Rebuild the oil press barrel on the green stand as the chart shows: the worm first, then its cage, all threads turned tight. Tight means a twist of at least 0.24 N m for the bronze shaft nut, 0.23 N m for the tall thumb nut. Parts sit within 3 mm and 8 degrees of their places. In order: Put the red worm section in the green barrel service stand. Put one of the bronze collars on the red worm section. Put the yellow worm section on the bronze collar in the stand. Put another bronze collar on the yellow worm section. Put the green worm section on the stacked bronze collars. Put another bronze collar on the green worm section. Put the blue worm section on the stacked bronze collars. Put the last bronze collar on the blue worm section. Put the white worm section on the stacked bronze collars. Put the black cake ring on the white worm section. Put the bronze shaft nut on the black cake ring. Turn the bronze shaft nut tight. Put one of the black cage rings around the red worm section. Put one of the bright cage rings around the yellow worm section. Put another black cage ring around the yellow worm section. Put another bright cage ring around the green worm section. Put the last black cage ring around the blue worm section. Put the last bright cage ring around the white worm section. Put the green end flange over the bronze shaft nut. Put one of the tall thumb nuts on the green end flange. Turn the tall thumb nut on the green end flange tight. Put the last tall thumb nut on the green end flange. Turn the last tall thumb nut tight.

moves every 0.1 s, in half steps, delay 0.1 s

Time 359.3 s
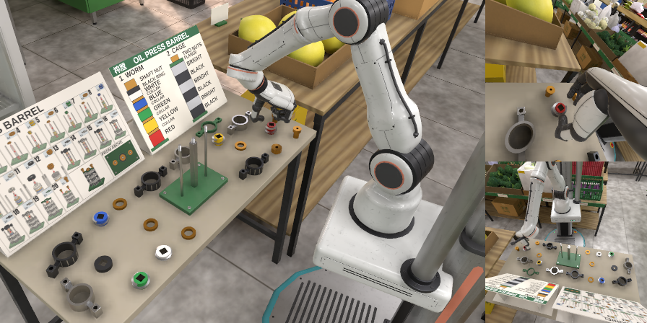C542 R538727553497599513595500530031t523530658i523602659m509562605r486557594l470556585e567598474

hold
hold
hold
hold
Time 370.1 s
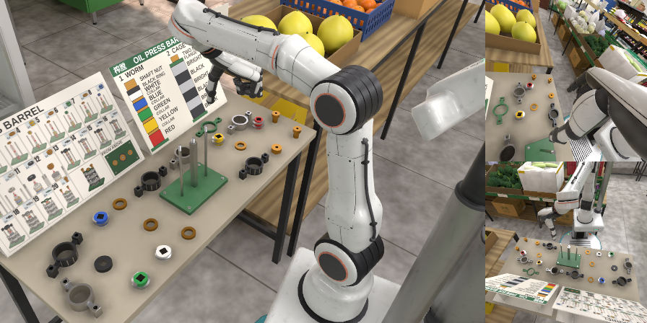C542 R506673507495599515595500530077t522500677i522634679m509562605r486557594l470556585e552607407

R536530521508498503500t500513500i500490500
R541534523511496504500t500513500i500488500
R544536524511496504500t500511500i500488500
R544536524512498503500t500510500i500489500
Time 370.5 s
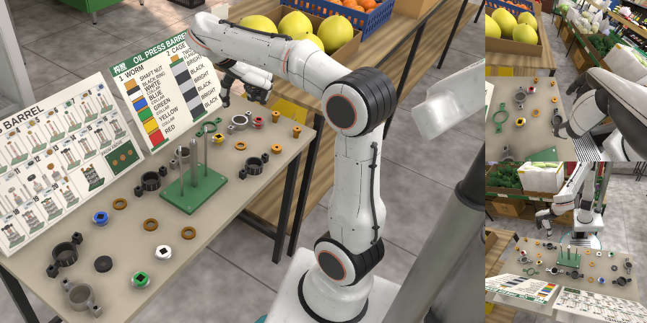C542 R514681512492597521595500532053t522517677i522620678m509562605r486557594l470556585e556606404

R543536526512498503500t500508500i500488500
R539536528511498504500t500504500i500494500m500500499r500500499l500500499
R537536531511498504500t500498500i500499500m500499500r499500500l500499500
R528536537512498503500t500498500i500499500m500500501r500500501l501500500
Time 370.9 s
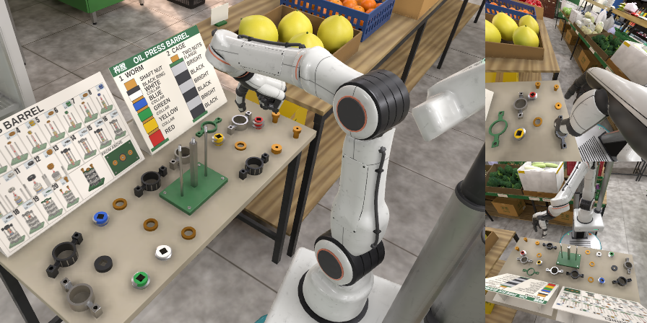C542 R523689518489595529594501534038t522525677i522608678m509562605r486557593l470556584e559605402

R520536544512498503500t500509499i500489499m500500498r500500498l500500498
R512534550510498502500t500503500i500498500m500501500r501500500l500501500
R506530550511496504500t500506500i500496500m500500499
R502530552512496503500t499497500i499504500m500500501r500500501l501500501
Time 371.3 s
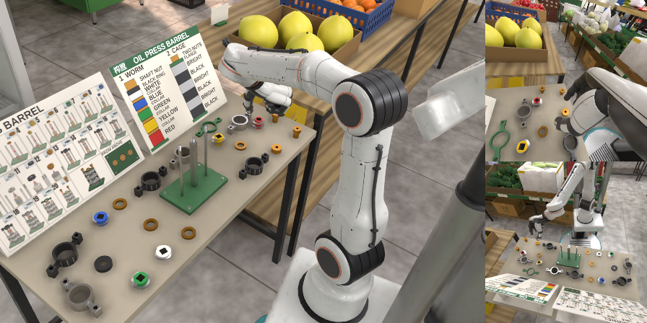C542 R526697529486593535593501536033t522529676i522604678m509562604r486557593l469556584e557606407

R502530552512498503500t500498500m500500501
R503530554512498503500
R504530551511498506500i500501500
R504532551511496506500
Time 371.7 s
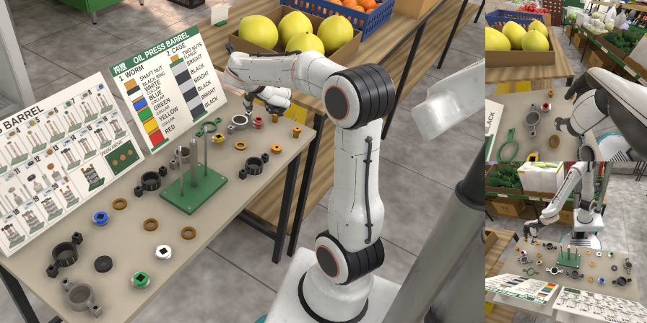C542 R527704540483589542592500538036t522527676i521606678m509562605r486557594l470556585e555608414

R503532549512496503500
R502536547512498503500
R501536546511498504500
R502536537511498504500
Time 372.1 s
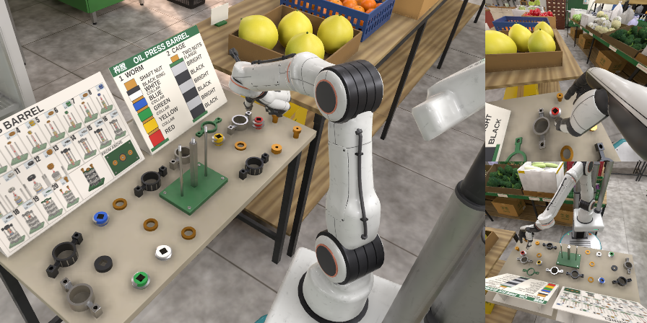C542 R527711551479585547591500541036t522527676i521606678m509562605r486557594l470556585e552611422

R502534528511498504500
R502532519
R501528513
R501522506
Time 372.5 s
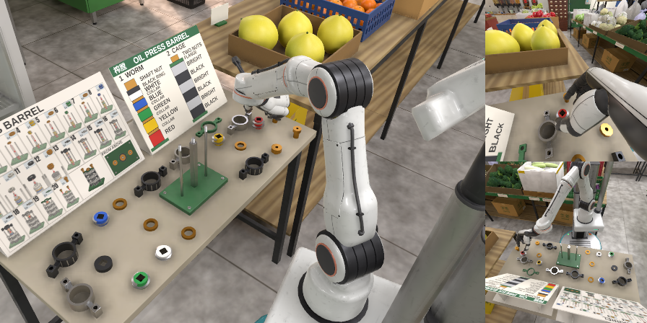C542 R528719557476583551591500542036t522527676i521606678m509562605r486557594l470556585e550613428

R501518502
R501510497
R501504497
hold
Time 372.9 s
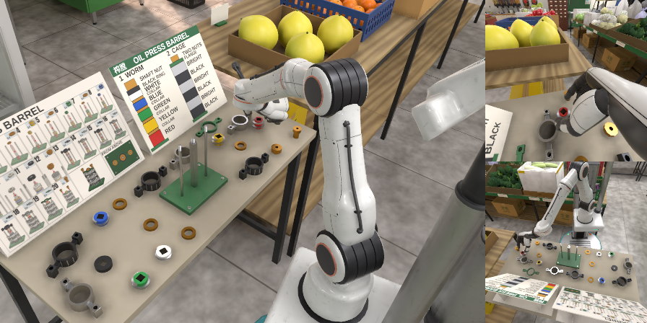C542 R528722558476582552591500542036t522527676i521606678m509562605r486557594l470556585e550614429

hold
R504518500502506499500
R507536501502510499500
R504546500500512500500
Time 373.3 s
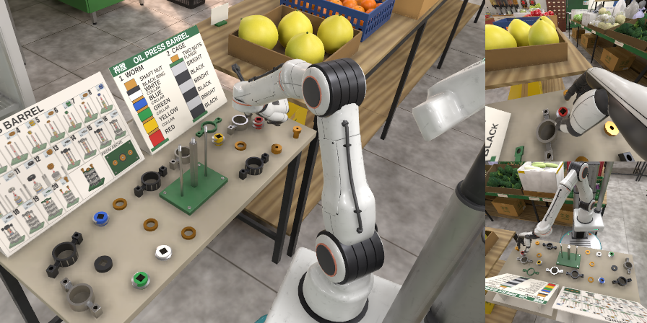C542 R529727558479582553592500538036t522527676i521606678m509562605r486557594l470556585e548616432

R502542499501514502500
R501536497
R499528498
R500516500
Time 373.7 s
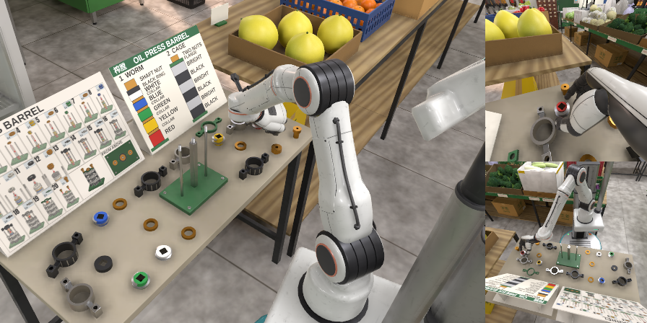C542 R529735558481582554595500533035t522528676i521606678m509562605r486557594l470556585e545619436

Rt500498501
Rt500497501
R501498497
Rt500498500
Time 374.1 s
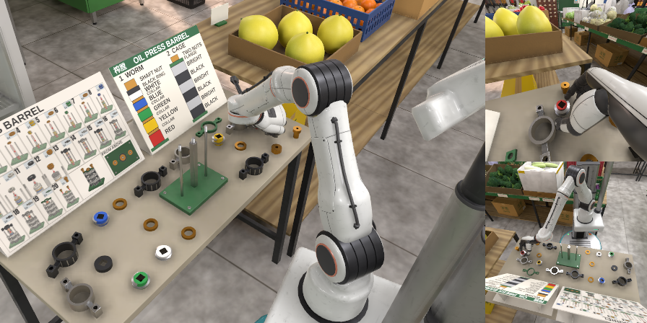C542 R529735558481582554595500533036t521526677i521606678m509562605r486557594l470556585e545620437

Rt500503500i500498500
Rt500506500i500496500
Rt500506500i500496500
Rt500506500i500496500
Rt500505500i500496500
